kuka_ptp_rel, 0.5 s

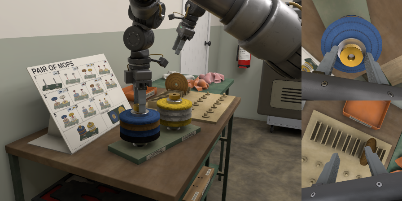R joints 135 46 -120 114 -71 8 -61, 552 -335 272, 41 0 -91, 53 -81 24, 50. L joints 125 24 -127 117 -57 19 -140, 473 196 149, 0 0 -100, -66 75 0, 52. Torso joints 714. Camera 93 913 405, 41 -87 -28, -90 -43 0

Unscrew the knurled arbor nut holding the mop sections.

R: PTP_REL {A1 -0.13, A2 0.07, A3 -0.03, A4 0.20, A5 0.09, A6 -0.22, A7 0.12}
L: PTP_REL {A1 -0.13, A2 0.10, A3 0.02, A4 0.09, A5 0.01, A6 -0.24, A7 2.76}
L: GRIP(4.4)
SET_torso({t1 1.7})
